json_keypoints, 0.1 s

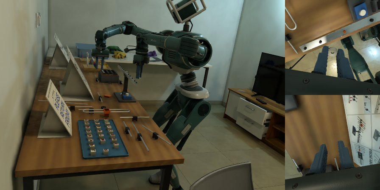R 539 -159 155, 0 -1 -100, 100 -1 0, 23. L 373 193 191, 1 -1 -100, -61 -79 0, 18. Base. Camera 798 1496 509, -32 -90 -30, -95 30 11
{"right": {"points": [538.4, -158.1, 274.5, 517.0, -159.1, 154.4, 560.4, -159.7, 154.6]}, "left": {"points": [371.9, 194.0, 311.2, 361.0, 178.0, 191.2, 384.3, 208.4, 191.2]}, "base": [0.0, 0.0, 0.000]}

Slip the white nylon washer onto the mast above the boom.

{"right": {"points": [538.5, -158.2, 274.4, 517.2, -159.1, 154.3, 560.5, -159.8, 154.5]}, "left": {"points": [381.3, 143.3, 316.2, 377.2, 132.8, 196.3, 386.4, 150.6, 196.1]}, "base": [0.0, 0.1, 0.000]}
